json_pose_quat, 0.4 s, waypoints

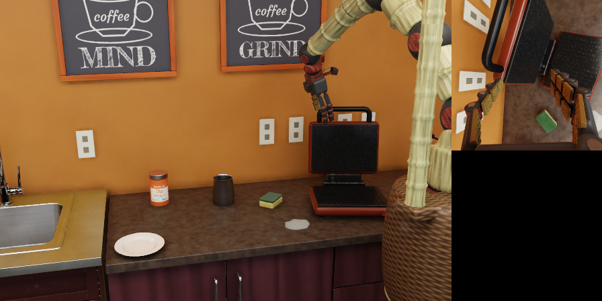R 793 -25 1253, 26 -38 -89, -96 1 -29, 90. Camera -874 947 1664, 91 -30 -29, -32 -95 -2
{"arm": {"position": [0.793, -0.025, 1.253], "rotation": [0.033, 0.661, -0.712, 0.236], "gripper": 0.090}}

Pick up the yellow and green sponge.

{"arm": {"position": [0.787, 0.081, 1.143], "rotation": [0.071, 0.759, -0.596, 0.252]}}
